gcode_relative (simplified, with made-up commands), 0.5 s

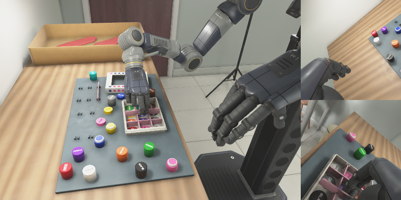R 503 44 46, -2 11 -99, -2 99 11, 0, tips 15 40 124, 23 53 125, 7 53 125, -10 42 56, -22 42 51. L 375 389 260, 0 0 -100, -100 0 0, 96, tips 15 12 123, 21 -106 124, 4 -106 125, -13 -107 122, -28 -104 102. Base. Camera 591 648 513, -15 -80 -57, -99 17 3

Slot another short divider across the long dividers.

T1 G91 G1 X-0.4 Y0.6 Z-9.9
